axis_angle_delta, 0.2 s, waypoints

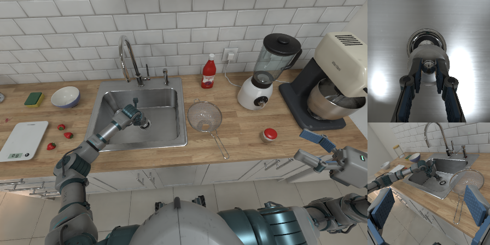R 213 -326 1284, 71 69 -14, 62 -71 -35, 96. L 647 172 838, 41 -3 -91, -8 -100 0, 19. Base. Camera 79 -12 1649, 54 -7 -84, -14 -99 0

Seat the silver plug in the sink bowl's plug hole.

right position: 0.0 0.0 0.0; rotation: -0.32 -0.91 0.26 0.1
left position: 0.3 0.1 -0.5; rotation: -0.04 -0.96 -0.28 0.3; gripper: 0.0
base: 0.0 0.0 0.0
